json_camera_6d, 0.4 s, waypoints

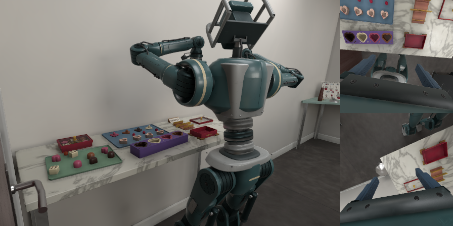R 453 -156 1315, -3 97 25, -88 9 -47, 100. L 130 -154 1115, -3 97 25, 86 -10 50, 110. Base. Camera 1331, 3 -97 -25
{"right": {"position": [0.453, -0.156, 1.315], "rotation": [0.479, 0.236, -0.846, -0.877, 0.093, -0.471], "gripper": 0.100}, "left": {"position": [0.130, -0.154, 1.115], "rotation": [-0.506, -0.234, 0.830, 0.862, -0.102, 0.496], "gripper": 0.110}, "base": [0.000, 0.000, 0.000]}

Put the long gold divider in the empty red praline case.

{"right": {"position": [0.388, -0.121, 1.334], "rotation": [0.250, 0.252, -0.935, -0.968, 0.032, -0.250], "gripper": 0.047}, "left": {"position": [0.059, -0.152, 1.101], "rotation": [-0.506, -0.234, 0.830, 0.862, -0.103, 0.497], "gripper": 0.110}, "base": [0.000, 0.000, 0.000]}
